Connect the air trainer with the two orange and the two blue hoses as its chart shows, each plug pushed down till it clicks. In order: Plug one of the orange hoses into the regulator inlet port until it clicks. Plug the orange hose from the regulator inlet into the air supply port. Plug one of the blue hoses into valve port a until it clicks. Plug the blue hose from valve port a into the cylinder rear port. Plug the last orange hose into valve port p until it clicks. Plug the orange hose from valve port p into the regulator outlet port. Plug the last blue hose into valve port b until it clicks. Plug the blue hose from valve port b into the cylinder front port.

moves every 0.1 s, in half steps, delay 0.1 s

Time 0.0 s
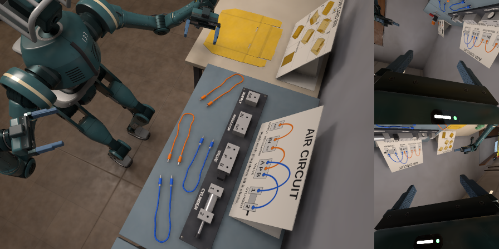C564 R389667330593513533467494594110e317732318 L502682432482507402596521484110e453723500

hold
R500496500 L500496500
R500484500e500484500 L500484500e500484500
R500466500e500468500 L500468500e500466500
R500454500e500454497 L500454500e500454500
R500448500e499448492 L500448500e503452500
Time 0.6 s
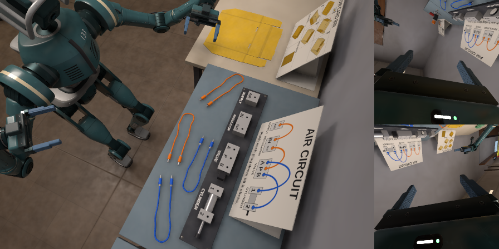C564 R389662330593513533467494594110e316728318 L502677432482507402596521484110e454719500

R500450500e499450494 L500450500e503454500
R500456500e500456497 L500456500e500456500
R500462500e500462503 L500462500e499460502
R500462500e500462503 L500460500e500460500
R500460500e500460503 L500460500e500460500
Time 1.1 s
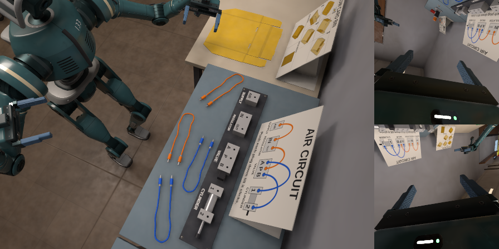C564 R389649330593513533467494594110e316715317 L502664432482507402596521484110e454707500

R500464500e501464506 L500464500e497462500
R500476500e502474511 L500476500e494470501
R500490500 L500490500
hold
hold
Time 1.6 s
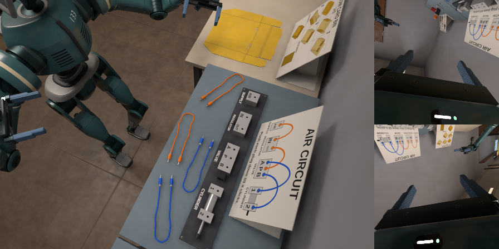C564 R389643330593513533467494594110e317708318 L502658432482507402596521484110e453699500

hold
hold
B502500500
B509497502
B521493504
B535489506
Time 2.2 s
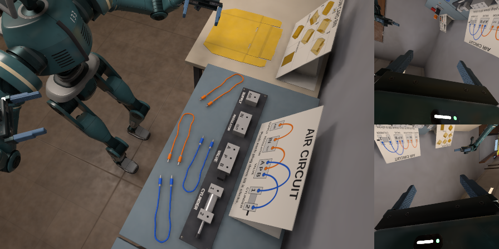C564 R391643329593513533467495594110e320708315 L504658431482507402596521484110e456699497

B546486508
B555483510
B559482510
B560482510
B557483510
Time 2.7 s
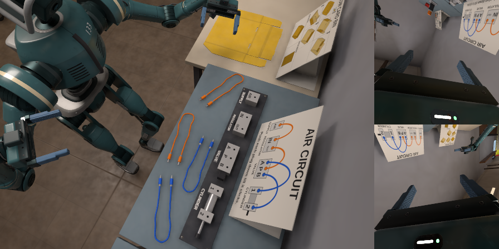C564 R411643312592513536464494593110e339708298 L521658417485507401597521487110e470699484

B551484509
B542487508
B530491506
B517495503
hold
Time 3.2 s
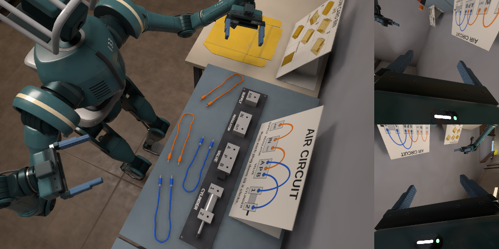C564 R435643294591513539461494592110e363708278 L541658403488507401597521490110e488699468

hold
hold
hold
hold
R500500500
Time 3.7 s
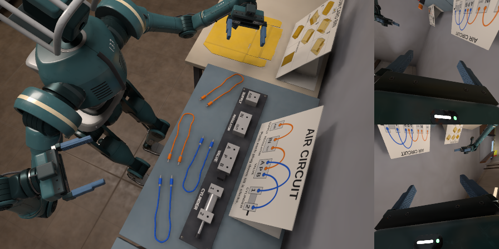C564 R435643294591513539461494592110e363708278 L541658403488507401597521490110e488699468

hold
hold
L493524500504502498460
L483548500509504492460
L476568499518508483460
L473576500528514476460
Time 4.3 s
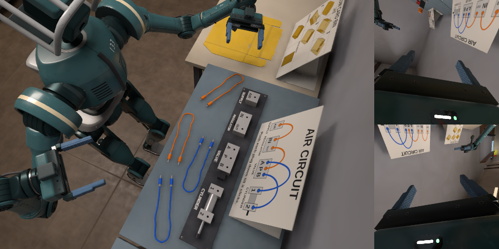C564 R435643294591513539461494592110e363708278 L539665403487512402598518489094e485701469

L471584498533520472460
L468584499533522472460
L468588499533526472461
L468584499533528472500
L470586500532532474500e502486514
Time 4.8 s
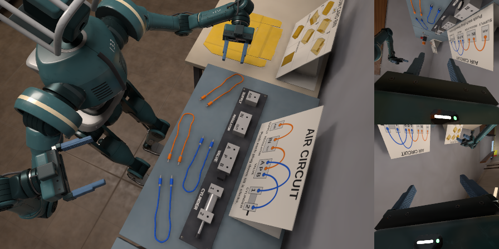C564 R435643294591513539461494592110e363708278 L531687402475545414596499472049e483700473

L470584500531534478500e505482514
L470582500530536480500e510476513
L472580497529538482500e513480502
L475580496526540485500e519480494
L475578496527540488500e523478490
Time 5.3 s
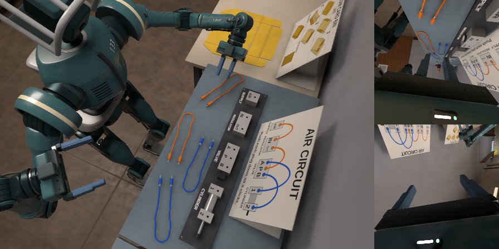C564 R435643294591513539461494592110e363708278 L524707402464569438583493444032e485696475

L478572496522534491500e520484487
L482566494516528495500e512500481
L486556495510516497500
L489542494
L494524498500500500500
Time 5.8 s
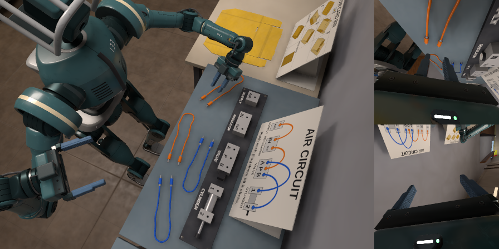C564 R435643294591513539461494592110e363708278 L518727400455581463563500423032e489695471

hold
hold
hold
hold
L499512492
L496524485
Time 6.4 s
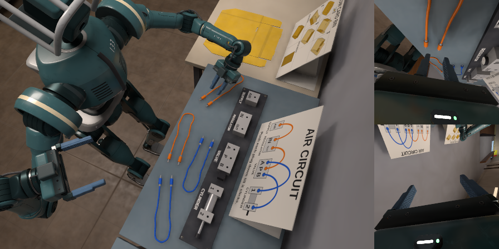C564 R435643294591513539461494592110e363708278 L518730400455581463564500423032e489696471

L493536480
L489540482
L486540482500498500500
L486538485
L488534489
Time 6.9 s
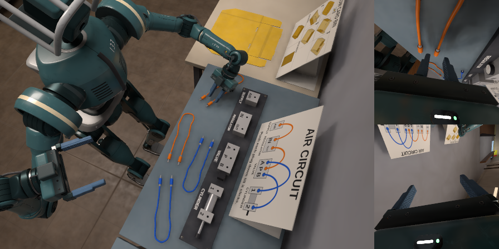C564 R435643294591513539461494592110e363708278 L515740395455581462564500423032e487700469

L490528493
L494518495
L497512498
L498506499
hold
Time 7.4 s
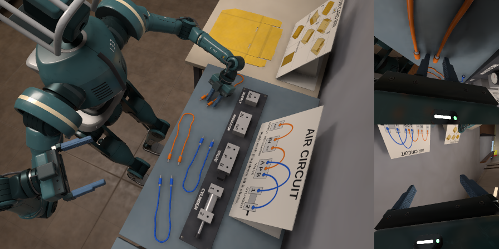C564 R435643294591513539461494592110e363708278 L513745394455581462564500423032e486702468

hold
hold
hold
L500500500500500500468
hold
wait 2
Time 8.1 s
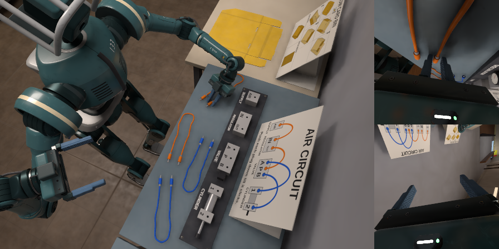C564 R435643294591513539461494592110e363708278 L513745393455581462564500423013e486702468

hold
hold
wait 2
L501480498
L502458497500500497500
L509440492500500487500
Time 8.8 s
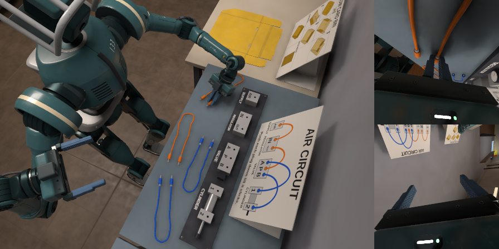C564 R435643294591513539461494592110e363708278 L514740393456581462564499423013e487700469

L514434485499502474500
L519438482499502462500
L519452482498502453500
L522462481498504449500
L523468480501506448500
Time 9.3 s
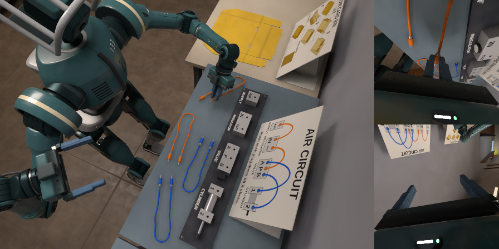C564 R435643294591513539461494592110e363708278 L517727389482591462560480422013e489696471

L525472476504506448500
L529474474507506448500
L532478474510506450500
L533482472513506450500e513506470
L537484470516508449500
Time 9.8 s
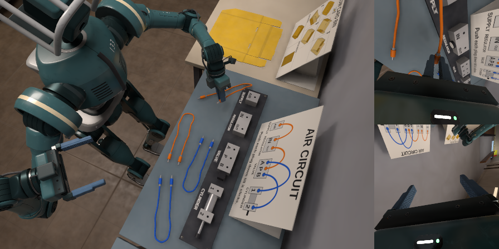C564 R435643294591513539461494592110e363708278 L526720382528591469538460417013e492693468

L539488472519508452500
L539490472522506454500
L539494472526506455500
L540496473530508457500
L541500476534506461500e528476449
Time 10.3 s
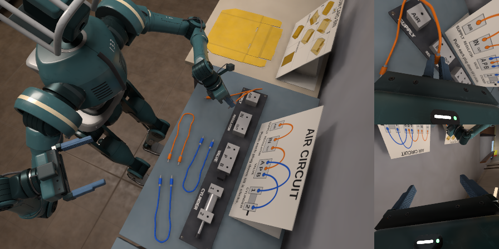C564 R435643294591513539461494592110e363708278 L536717375562577485516469406012e497693455

L541504478539504464500e535458444
L540506480541504468500e533452442
L540510483535502476500e525458446
L541512486526500485500e518466453
L537514490515500494500e513472470
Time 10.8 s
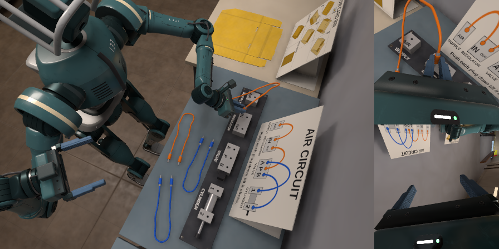C564 R435643294591513539461494592110e363708278 L547720370579561506510498401012e504683441

L530514493e510474483
L518510496
hold
hold
hold
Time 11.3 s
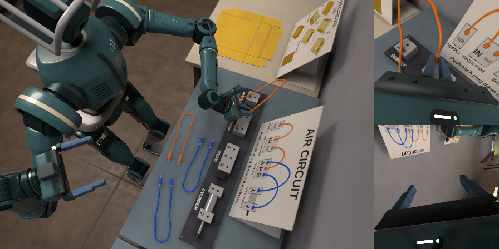C564 R435643294591513539461494592110e363708278 L552722369579560507510500400012e506680438

hold
L500500500501500498500
hold
L494504501502500494500
L487508498501500486500e502494491
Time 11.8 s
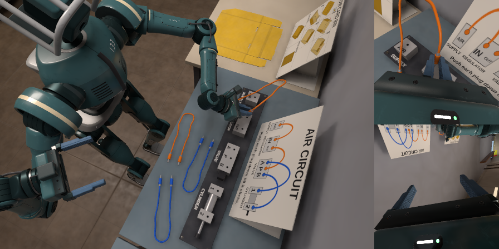C564 R435643294591513539461494592110e363708278 L551722369581559508510500400012e506680438

L484512495503500480500e507476480
L485510496502500477500e511460468
L490512500501500478500e510456463
L493512500501500478500e507460460
L497512500502500484500e503470462
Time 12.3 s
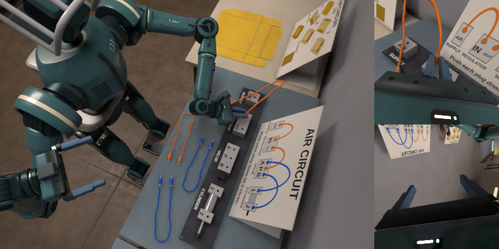C564 R435643294591513539461494592110e363708278 L548726368591542508509500400012e508671430

L497510500502500487500e500482470
Le499494482
L500502500500500497500
hold
hold
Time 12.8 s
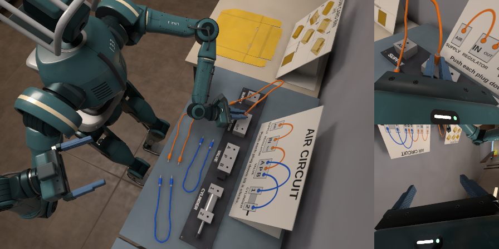C564 R435643294591513539461494592110e363708278 L548727368593536509509500400012e508669426

hold
L500502500
L500508500
L500512500
L497516500
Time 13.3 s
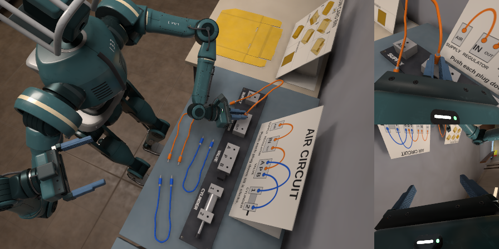C564 R435643294591513539461494592110e363708278 L548727368593536509510500400012e508669426

L499522502
L500528500
L499532502
L497536500501502506500
L496538502502502507500
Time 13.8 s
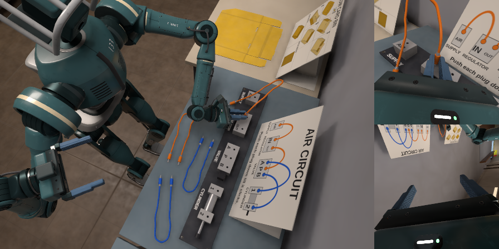C564 R434643294591513539461495592110e363708278 L548728368595531509510499401013e507670424

L496540502502502507500
hold
L496540502503502510500
L496538502503502510500
hold
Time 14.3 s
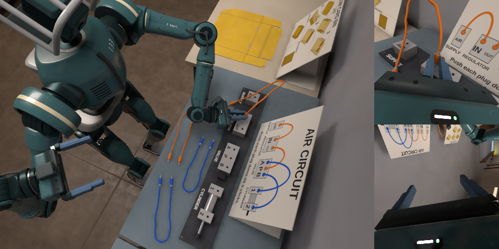C564 R434643294591513539461495592110e363708278 L548728368596528509510499401013e507670422

hold
L496534502502500511500
L496522502
L496510502
L496506502
L496504502
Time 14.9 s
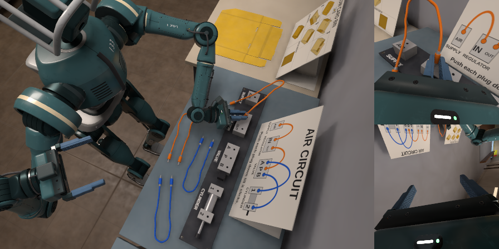C564 R435643294591513539461494592110e363708278 L548728368595530510510500401013e507669423

hold
hold
hold
L500496500
L499490502e502482497
L499484502e502476494
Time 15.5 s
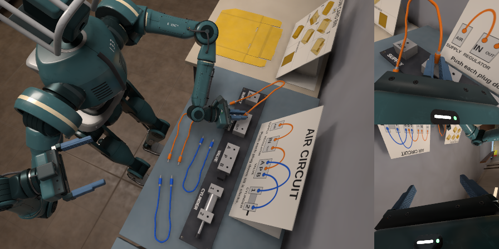C564 R435643294591513539461494592110e363708278 L548728368594532510510501401013e508667423

L498484499e502476494
L500490500e501486496
L500496500
hold
hold
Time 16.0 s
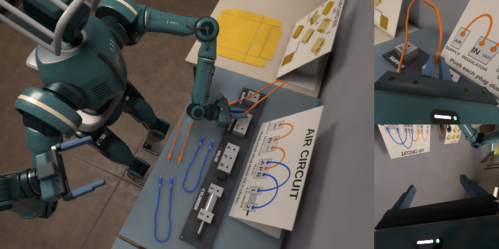C564 R435643294591513539461494592110e363708278 L548725368594532510510501400013e508664422

hold
L485500504
L467498508499500504500
L448498513496500515500
L436498515494498525500e504480515
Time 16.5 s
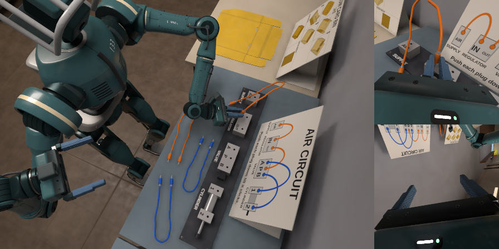C564 R435643294591513539461494592110e363708278 L541725370593537509510500400013e508663424

L434500515492494534500e505464516
L436502515492494541500
L441508516491492546500
L446512515490492547500
L452516511491492546500
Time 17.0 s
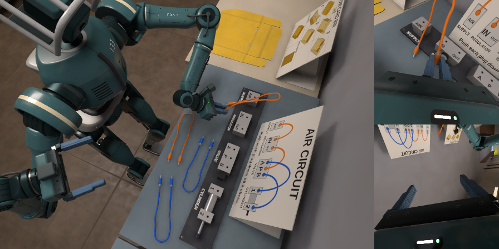C564 R435643294591513539461494592110e363708278 L525726373572569508516496401013e509657432

L456520509492492544500
L460524507491490546500
L466526509492490547500e497526540
L472530507494492545500e497526538
L475534506495492544500
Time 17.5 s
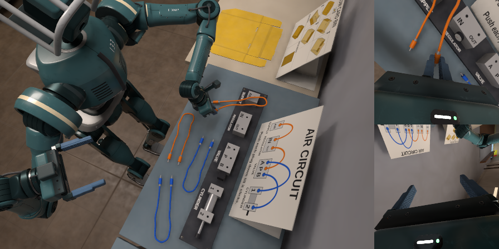C564 R435643294591513539461494592110e363708278 L515731375541591507524496403013e509660440

L479540504496492535500
L485544504496494525500
L492540501
L497530500
L499516502500500500500
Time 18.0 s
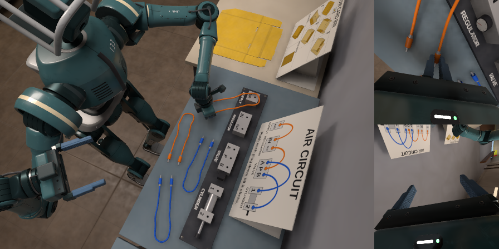C564 R435643294591513539461494592110e363708278 L512742376519598505529499404013e508667444

L499506502
hold
hold
L500500500500500500519
hold
hold
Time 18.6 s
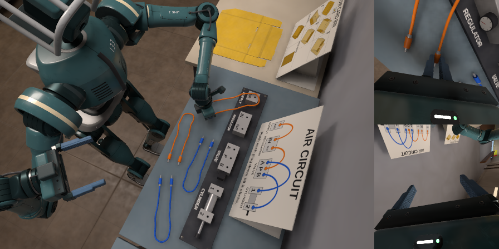C564 R435643294591513539461494592110e363708278 L511743376519598505529499404022e508667444

hold
hold
hold
L500498500
L502486501
L504472501500500503500
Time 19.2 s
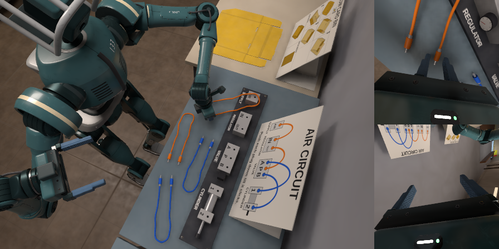C564 R435643294591513539461494592110e363708278 L511742376519598505529500404032e508667445

L506468502497500518500
L509472502490498533500
L509478502487498540500
L510480503486500545500
L510482503486500545500
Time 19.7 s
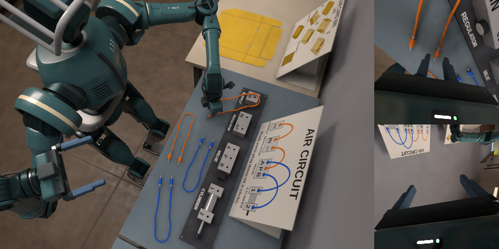C564 R435643294591513539461494592110e363708278 L514735377491600497530500405032e507666451

L515482504486500545500
L515486504486500545500
L516486505486500545500
L515488504487500540500
L515490504490500533500
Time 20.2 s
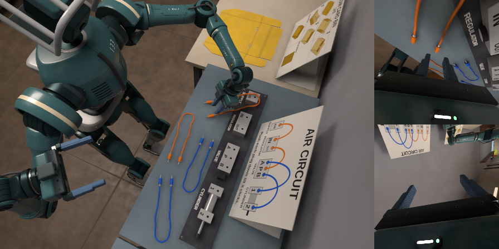C564 R435643294591513539461494592110e363708278 L518730378453587485530500405032e507670450

L514492505493500522500
L515492504495500514500
L509496504
hold
hold
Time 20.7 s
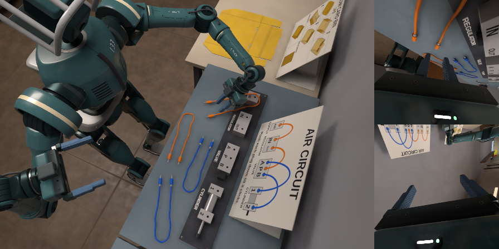C564 R435643294591513539461494592110e363708278 L520729379443580482530499405032e507672448

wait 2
L495512496502504501500
L490526493502506501500
L484536491500508503500
L480540493500510503500
L479540494500508503500
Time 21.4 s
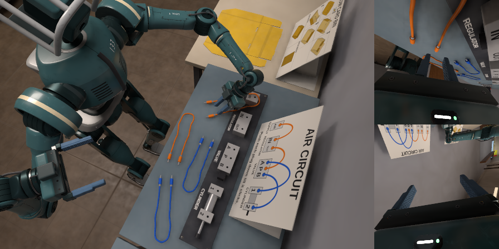C564 R435643294591513539461494592110e363708278 L518735378441580485525500403032e507675444

L479538494
L485532496
L488526496
L494518498
L496512499
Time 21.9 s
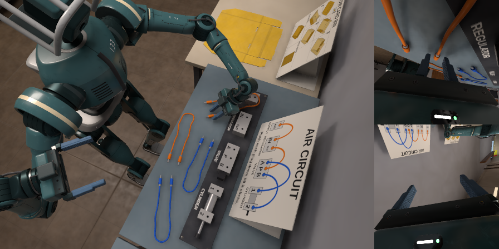C564 R435643294591513539461494592110e363708278 L514743377440579487523501403032e506679443

L498506499
L498502499500502500500
L500500500
hold
hold
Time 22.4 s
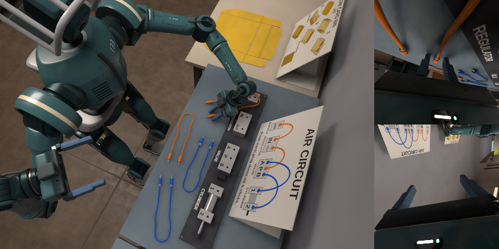C564 R435643294591513539461494592110e363708278 L514745377440579487522501402032e506680442

L500500500500500500468
hold
hold
hold
hold
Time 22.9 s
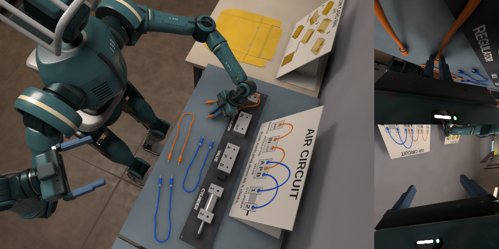C564 R435643294591513539461494592110e363708278 L514745377440579487522501402013e506680442

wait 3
L503480500
L506458499501500498500
L510440497498500486500
L511436498493500472500e507452540
L516442499489498462500e503450552
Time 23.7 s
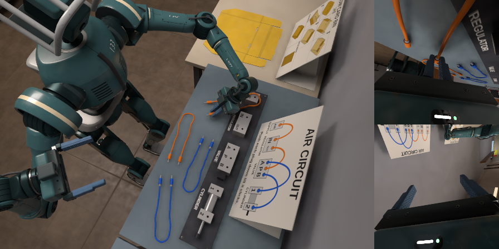C564 R435643294591513539461494592110e363708278 L515735376446583487522498402013e507673447

L518456499488498453500
L520464497488500449500
L522468497490500447500
L524472495490500447500
L526474495491500446500
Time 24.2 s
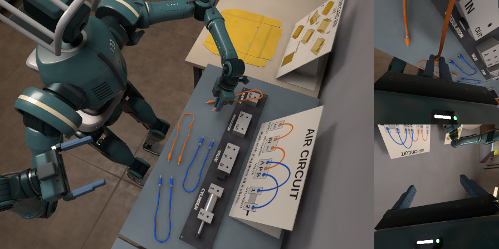C564 R435643294591513539461494592110e363708278 L520724376487597477518480404013e505664460

L532476494494502445500
L535480494497502448500
L538484493500502447500
L542486491502502447500
L546490489506502445500
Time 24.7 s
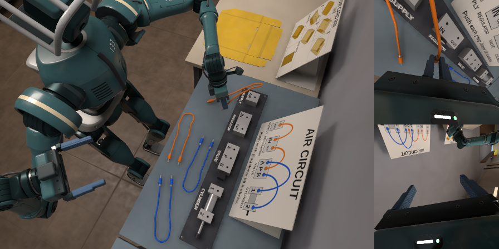C564 R435643294591513539461494592110e363708278 L528719374529592474505471404013e504661463

L551492488512502447500
L554498488522502451500
L557504488528502456500
L558510486530500470500e514498435
L552514487526498482500e510496440
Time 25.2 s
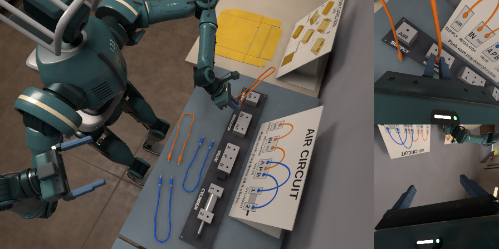C564 R435643294591513539461494592110e363708278 L541718371567573485492487401013e507662452

L544516488516498492500
L533516492507500498500
L518510496
L506502499
hold
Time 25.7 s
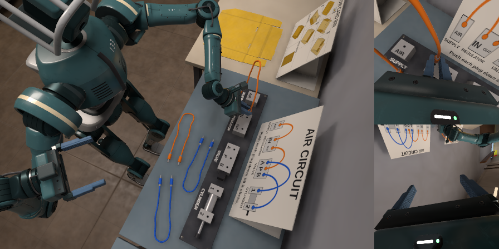C564 R435643294591513539461494592110e363708278 L552722369572569495493500400013e509662443

hold
hold
hold
L498510499
L496520499
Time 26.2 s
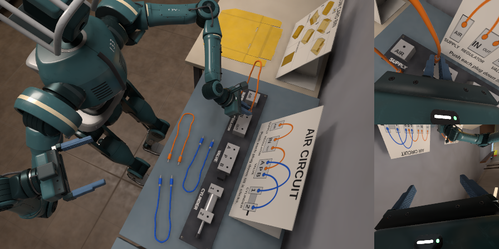C564 R435643294591513539461494592110e363708278 L552722369572569495492500400013e509662443

L496522499
L498516499
hold
hold
hold
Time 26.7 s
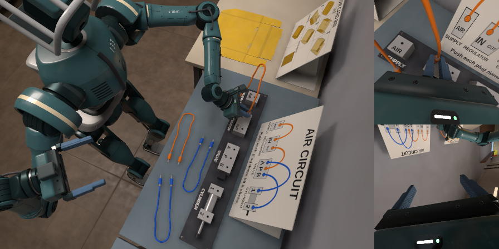C564 R435643294591513539461494592110e363708278 L551726368572569495493500400013e509664442

hold
hold
L500502500
L500508500
L500514500
L500516500
